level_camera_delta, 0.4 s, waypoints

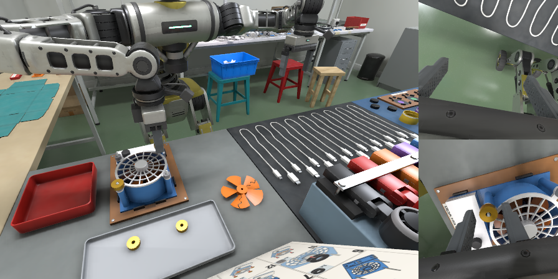R -134 329 421, -1 100 0, 33 0 -95, 39. L 318 251 763, 0 100 0, -88 0 -47, 110. Base. Camera 1223, 0 60 80, 100 0 0

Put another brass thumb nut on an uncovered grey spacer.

R500480485501460500497 L499501500 B499500500
